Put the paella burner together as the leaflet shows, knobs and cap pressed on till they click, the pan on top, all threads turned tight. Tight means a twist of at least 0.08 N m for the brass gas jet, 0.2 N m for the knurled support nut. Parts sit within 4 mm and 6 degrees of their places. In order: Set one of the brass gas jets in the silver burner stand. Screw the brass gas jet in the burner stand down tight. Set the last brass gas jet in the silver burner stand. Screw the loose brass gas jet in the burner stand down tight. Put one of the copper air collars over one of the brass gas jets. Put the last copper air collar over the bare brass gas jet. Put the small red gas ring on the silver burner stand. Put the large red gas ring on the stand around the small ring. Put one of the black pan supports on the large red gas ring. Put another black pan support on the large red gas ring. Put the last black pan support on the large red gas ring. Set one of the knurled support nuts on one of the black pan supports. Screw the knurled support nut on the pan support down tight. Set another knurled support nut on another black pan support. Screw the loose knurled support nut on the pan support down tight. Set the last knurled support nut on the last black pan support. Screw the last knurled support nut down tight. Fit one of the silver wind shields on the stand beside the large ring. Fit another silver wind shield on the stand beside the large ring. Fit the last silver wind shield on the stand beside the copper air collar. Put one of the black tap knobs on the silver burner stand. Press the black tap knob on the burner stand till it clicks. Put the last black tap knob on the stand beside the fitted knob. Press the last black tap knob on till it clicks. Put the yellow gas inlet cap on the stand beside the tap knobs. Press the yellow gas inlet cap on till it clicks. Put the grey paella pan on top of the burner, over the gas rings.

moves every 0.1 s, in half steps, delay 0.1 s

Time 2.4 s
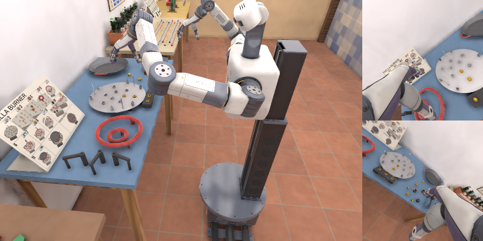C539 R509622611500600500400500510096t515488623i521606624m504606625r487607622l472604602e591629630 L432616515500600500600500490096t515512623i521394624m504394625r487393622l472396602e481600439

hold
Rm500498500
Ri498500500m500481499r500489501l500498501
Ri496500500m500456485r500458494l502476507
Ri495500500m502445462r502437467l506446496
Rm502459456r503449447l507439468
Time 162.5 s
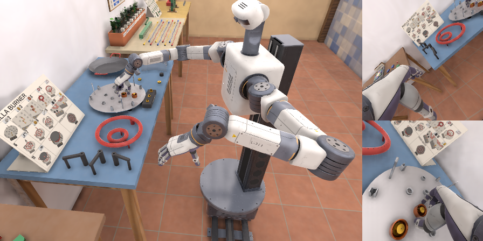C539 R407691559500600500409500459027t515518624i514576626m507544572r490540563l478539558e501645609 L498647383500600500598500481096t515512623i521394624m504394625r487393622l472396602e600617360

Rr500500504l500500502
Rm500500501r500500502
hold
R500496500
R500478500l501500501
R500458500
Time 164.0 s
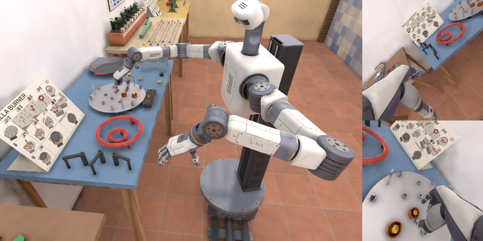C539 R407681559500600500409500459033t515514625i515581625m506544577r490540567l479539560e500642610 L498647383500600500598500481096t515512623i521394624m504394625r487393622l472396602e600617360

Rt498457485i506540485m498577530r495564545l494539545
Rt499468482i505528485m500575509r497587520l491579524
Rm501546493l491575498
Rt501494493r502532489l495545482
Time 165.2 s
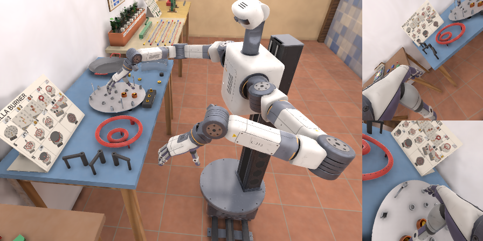C539 R410679541501600500407501463096t515477617i521618617m504618618r487617616l472613596e494642601 L498647383500600500598500481096t515512623i521394624m504394625r487393622l472396602e600617360

R517508385500508500500t500499500e463508437
R516506387500508500500t500503502e464504432
R516506384500510500500e466506426
R516508384500510500500t500504501m500499500e467508417
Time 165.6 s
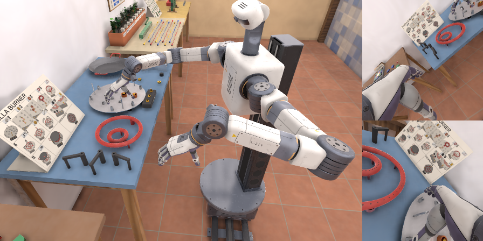C539 R413680514501600500404501471096t515477617i521615619m504616620r487616616l472613596e486643587 L498647383500600500598500481096t515512623i521394624m504394625r487393622l472396602e600617360

R517510385500510500500t500505502i499496502m500497501e471508413
R517506385500510500500t500501500i499500500m500499500e475504408
R517508385500510500500i500501500m500501500e480504404
R516506384500508500500e485502401
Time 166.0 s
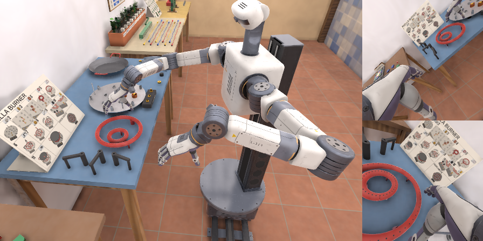C539 R415682494501600500403501477096t515480618i521613619m504614620r487616616l472613596e480645569 L498647383500600500598500481096t515512623i521394624m504394625r487393622l472396602e600617360

R517508385500508500500m500501500e490500394
R516506389500510500500e496496396
R514506405499508502500e500496407
R511504426499506502500e503494427
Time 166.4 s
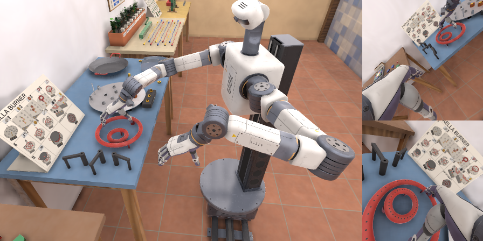C539 R418683469501600500401501484096t515479618i521615619m504616620r487616616l472613596e479644548 L498647383500600500598500481096t515512623i521394624m504394625r487393622l472396602e600617360

R506504459
hold
hold
R500500500500500500500
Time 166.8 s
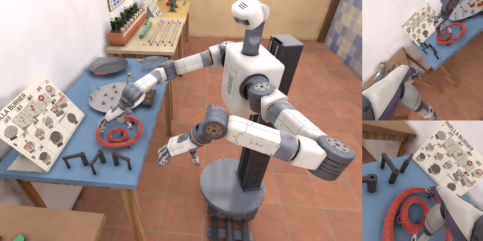C539 R419684463501600499401501485096t515479618i521615619m504616620r487616616l472613596e479644543 L498647383500600500598500481096t515512623i521394624m504394625r487393622l472396602e600617360

hold
hold
R499516502502500501500
R499532502
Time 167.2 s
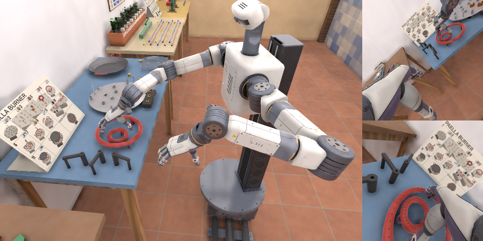C539 R419684463500600500401500485096t515479618i521615619m504616620r487616616l472613596e479644542 L498647383500600500598500481096t515512623i521394624m504394625r487393622l472396602e600617360

R499544502
R498544499
R500538500
R500528500
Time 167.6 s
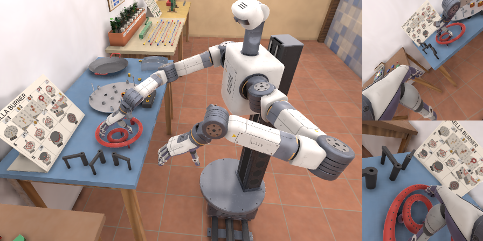C539 R419692463500600500401500485096t515479618i521615619m504616620r487616616l472613596e481648542 L498647383500600500598500481096t515512623i521394624m504394625r487393622l472396602e600617360

R500512500
R500504500
hold
hold
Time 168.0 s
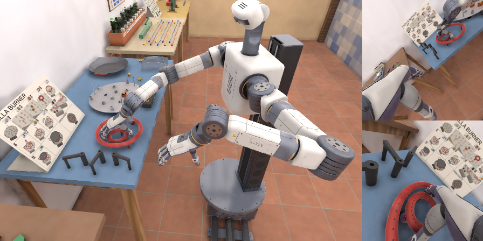C539 R419695463500600500401500485096t515479618i521615619m504616620r487616616l472613596e481649542 L498647383500600500598500481096t515512623i521394624m504394625r487393622l472396602e600617360

Rt500504503i500494503m500495503r500494503l500495504
hold
Ri500494503m500495503r500494503
Rt500505503i500496503m500495503r500495503l500492505
Rt500505502i500497502m500495502r500496502
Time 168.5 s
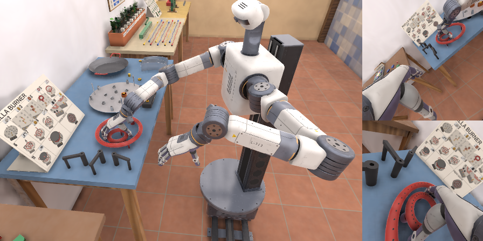C539 R419695463500600500401500485096t515483621i521609623m504610624r487609620l472607601e481649542 L498647383500600500598500481096t515512623i521394624m504394625r487393622l472396602e600617360

Rt500505502i500496502m500494501r500496501l500495503
Rt500502500i500499500m500494500r500495500
Rt500501500m500494500r500494500
Rm500494500r500494500
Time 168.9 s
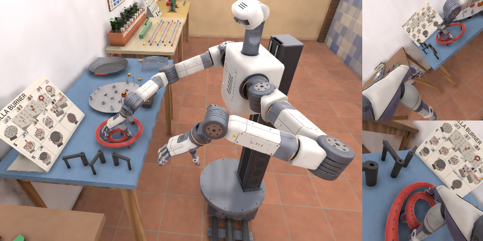C539 R419695463500600500401500485096t515485622i521608623m504601625r487602621l472602604e481649542 L498647383500600500598500481096t515512623i521394624m504394625r487393622l472396602e600617360

Rt500499500m500494500r500494500l500503498
Rm500494500r500494500
Rt500508502i500497501m500498501r500500501l500503498
Rt500524505i499490503m500496501r500502500l500502499
